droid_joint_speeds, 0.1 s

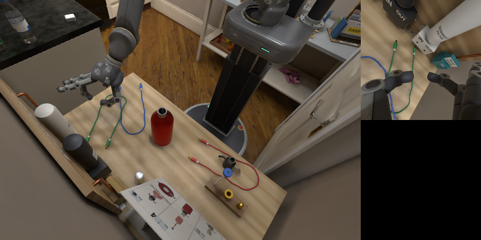R joints 63 60 32 107 12 -15 -9, 639 -331 165, 62 -11 -78, 49 -72 49, 30, tips 0 -28 158, 30 122 159, 0 25 160, -30 122 159. Torso joints 948. Camera 816 195 792, -46 -29 -84, -63 77 8

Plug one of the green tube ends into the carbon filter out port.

[0.25, 0.54, 0.36, -0.11, 0.01, -0.11, 0.29, 0.81, 0.000, 0.000, 0.000, 0.000, 0.000, 0.000, 0.000, 0.000, 0.000, 0.000, 0.000, 0.000, 0.000]
